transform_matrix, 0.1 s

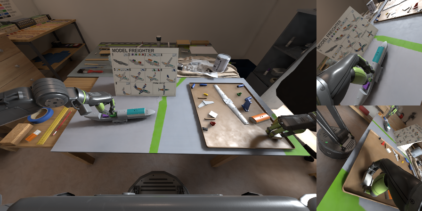R 334 -599 32, -1 0 -100, 14 99 0, 38, tips 15 20 124, 24 74 125, 7 72 125, -10 41 63, -21 40 56. L 395 221 142, 0 -1 -100, -84 54 -1, 0, tips 15 -41 124, 24 -49 125, 6 -50 125, -10 -41 61, -21 -40 55. Base. Head 0 49. Camera 98 -1 534, 65 0 -76, 0 -100 0
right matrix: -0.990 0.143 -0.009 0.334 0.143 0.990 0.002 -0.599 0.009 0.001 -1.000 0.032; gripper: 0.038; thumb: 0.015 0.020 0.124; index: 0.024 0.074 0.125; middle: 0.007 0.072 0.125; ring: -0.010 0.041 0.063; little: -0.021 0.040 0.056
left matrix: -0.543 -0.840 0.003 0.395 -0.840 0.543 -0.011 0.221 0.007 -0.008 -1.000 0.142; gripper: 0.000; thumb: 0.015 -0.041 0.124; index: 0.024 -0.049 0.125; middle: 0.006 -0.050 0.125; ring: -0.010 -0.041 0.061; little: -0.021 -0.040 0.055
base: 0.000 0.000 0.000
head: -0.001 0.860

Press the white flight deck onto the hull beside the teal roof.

right matrix: -0.990 0.142 -0.009 0.334 0.142 0.990 0.003 -0.599 0.009 0.001 -1.000 0.042; gripper: 0.023; thumb: 0.017 0.039 0.119; index: 0.023 0.062 0.123; middle: 0.006 0.062 0.123; ring: -0.010 0.041 0.061; little: -0.020 0.040 0.055
left matrix: -0.543 -0.840 0.003 0.395 -0.840 0.543 -0.010 0.221 0.007 -0.008 -1.000 0.142; thumb: 0.015 -0.044 0.123; index: 0.023 -0.047 0.124; middle: 0.006 -0.048 0.124; ring: -0.010 -0.042 0.061
